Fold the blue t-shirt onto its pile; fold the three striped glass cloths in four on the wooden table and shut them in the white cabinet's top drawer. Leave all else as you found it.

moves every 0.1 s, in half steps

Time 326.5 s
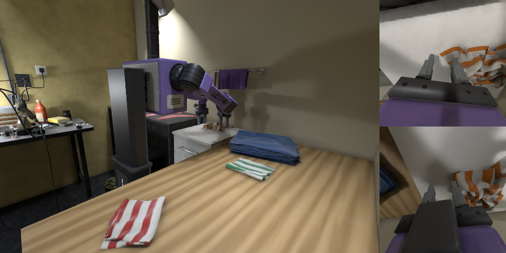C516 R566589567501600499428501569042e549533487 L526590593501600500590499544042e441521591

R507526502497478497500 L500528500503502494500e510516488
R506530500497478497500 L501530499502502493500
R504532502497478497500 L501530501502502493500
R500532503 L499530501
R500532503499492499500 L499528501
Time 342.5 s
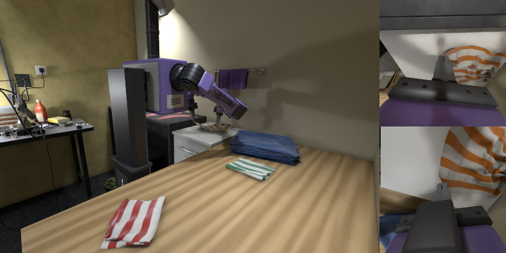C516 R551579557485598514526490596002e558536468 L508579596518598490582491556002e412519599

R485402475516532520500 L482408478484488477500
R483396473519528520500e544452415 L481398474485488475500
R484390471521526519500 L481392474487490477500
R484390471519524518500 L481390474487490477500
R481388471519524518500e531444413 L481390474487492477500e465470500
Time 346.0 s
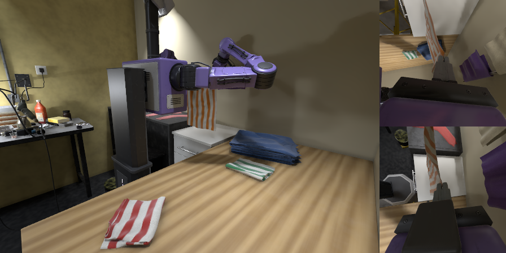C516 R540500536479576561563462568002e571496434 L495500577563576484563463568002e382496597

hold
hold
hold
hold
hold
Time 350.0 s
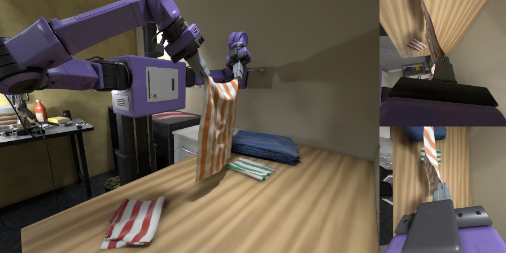C516 R512500382560576526573462443002e405497344 L549501430489576436573463443002e562495540

R500500510 L500502510 B500500459
B500500466
L500502506 B500500473
B500500481
B500499488
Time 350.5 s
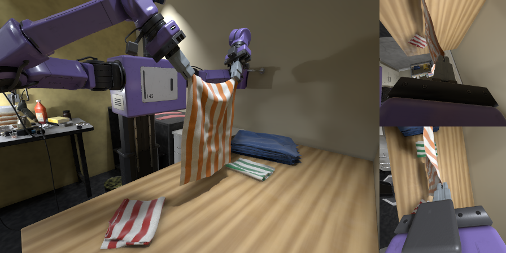C516 R500500375562576518565462434002e391496349 L543501418481576438565462434002e568495527

R500500503500498500500 L499500504
hold
hold
hold
hold
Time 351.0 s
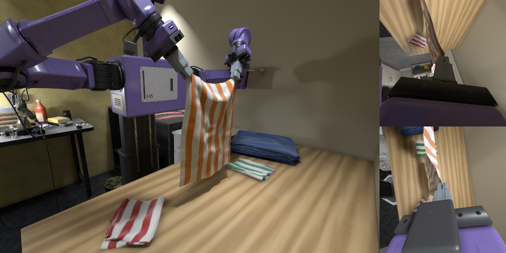C516 R499500374562576518565463434002e390496349 L542501416480576438564462433002e569495526

hold
B500500500
hold
hold
hold
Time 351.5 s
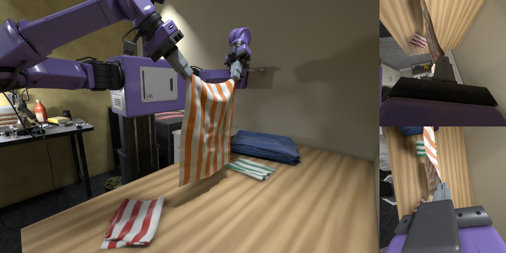C516 R499500374562576518565463434002e390496349 L542501416480576438564462433002e569495526

hold
hold
R497502503
hold
hold
R490506513501500501500 L493506516501500501500
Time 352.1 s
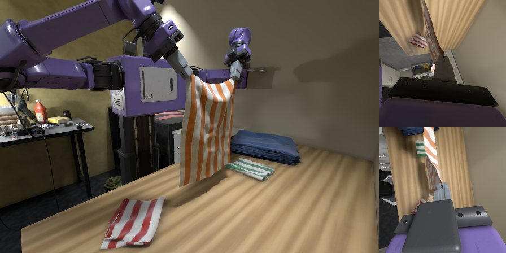C516 R499500374562576518565463434002e390497349 L542501416480576438564462433002e569495526

R479512524 L486510529
R468522542504500504500 L476520549504500504500
R457530553504502504500 L469526561506500506500
R453538560507502507500 L463536567507500507500
R452546559507502507500 L463542564507502507500
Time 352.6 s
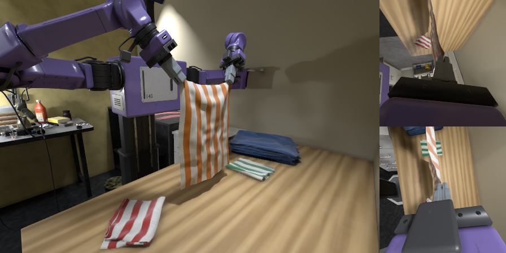C516 R494504381561577519565465432002e385496351 L539504424478577440565465433002e565495535

R453552555511500508500 L459550557510502510500
R453558549513500512500 L457556550513502512500
R457564542516500515500 L458564543517500514500
R465570533517500517500e487518505 L465570536519500515500
R486572514513498512500e500524500 L486572517e500510500
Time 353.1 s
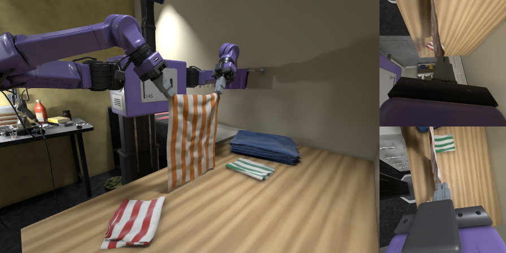C516 R485515391555580525567476429002e376498355 L530515435472580446567476430002e560496545

R508570491e514528494 L508570494507500507500e512514484
R528564471 L529564473e521516470
R539560460 L539560460501500501500e526522458
R544556454500502500500 L543556455e527526449
R543552452501502501500 L544552454501500501500
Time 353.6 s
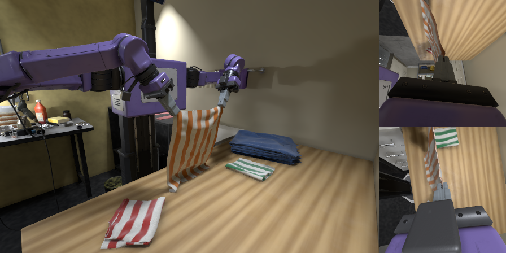C516 R489530387551581530569483429002e380503354 L535530430468581451568483428002e562500541

R544548451 L546548452
R544546451501500501500 L549546452501500501500
R548544449501500501500 L548546449
R548544449 L548546449501498501500
R548544449501502501500e556532488 L548544449501498501500
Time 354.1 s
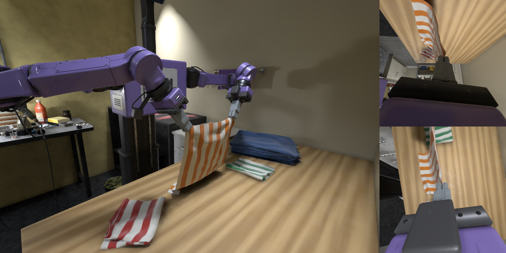C516 R498539377550581531569485429002e388507351 L544539421466581452568485428002e567504531

R547546451501502501500 L547544451
R546546452501502501500 L546546452501500501500
R544548451501500501500 L546548452501500501500e513534435
R544548451501500501500 L547548451e511530433
R544548451 L547548451501498501500e509532433
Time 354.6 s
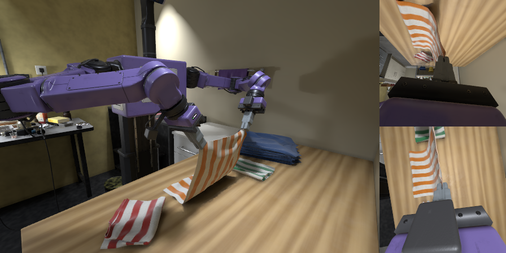C516 R509549367549581533569488428002e398513349 L554549410465581453568488428002e569509520

R546546452501502501500 L547546451
R547542451501502501500 L547542451501498501500
R548538449503502503500 L548538449501500501500
R550536448e576522504 L550536448503500503500
R551534447503500503500e581522508 L551534447
